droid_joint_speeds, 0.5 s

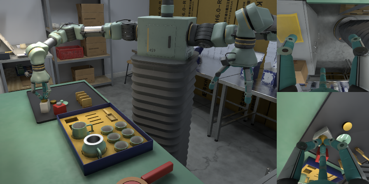R joints 86 73 -101 85 -117 89 10, 449 -525 991, 0 0 -100, -92 39 0, 7, tips 0 -12 147, 10 6 147, -10 6 147. L joints 123 75 -109 117 -118 121 -90, 377 403 1180, 0 0 -100, 0 -100 0, 142, tips 0 82 147, 71 -41 147, -71 -41 147. Torso joints 491. Base. Camera 1158 428 1456, -82 -43 -38, -47 88 0

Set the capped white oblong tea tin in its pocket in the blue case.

[0.01, 0.01, 0.00, 0.01, -0.01, 0.01, 0.00, 0.94, 0.000, 0.004, 0.000, -0.004, -0.002, -0.005, 0.007, 0.000, -0.005, 0.00, 0.01, 0.00, 0.01, 0.00, 0.00, 0.00, 0.00, 0.000, 0.000, 0.000, 0.000, 0.000, 0.000, 0.000, 0.000, 0.000, 0.000, 0.000, 0.000, 0.000]
